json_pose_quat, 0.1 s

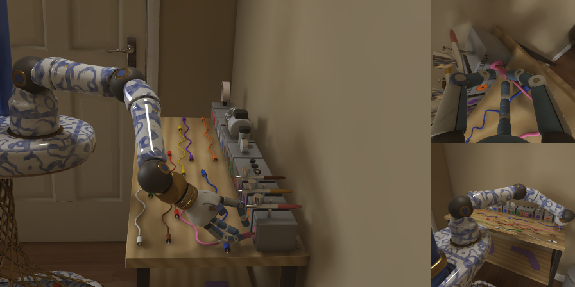R 614 -449 42, 80 9 -59, -59 -3 -81, 21, tips 0 -23 145, 14 8 146, -11 12 147. Base. Camera 405 -1502 660, 13 93 -35, 99 -11 6
{"arm": {"position": [0.614, -0.449, 0.042], "rotation": [0.343, -0.655, 0.605, -0.294], "gripper": 0.021, "thumb": [0.000, -0.023, 0.145], "index": [0.014, 0.008, 0.146], "middle": [-0.011, 0.012, 0.147]}, "base": [0.000, 0.000, 0.000]}

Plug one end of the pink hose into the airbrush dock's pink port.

{"arm": {"position": [0.620, -0.445, 0.044], "rotation": [0.337, -0.662, 0.601, -0.295], "gripper": 0.038, "thumb": [0.000, -0.059, 0.148], "index": [0.009, 0.005, 0.146], "middle": [-0.009, 0.010, 0.146]}, "base": [0.000, 0.000, -0.001]}
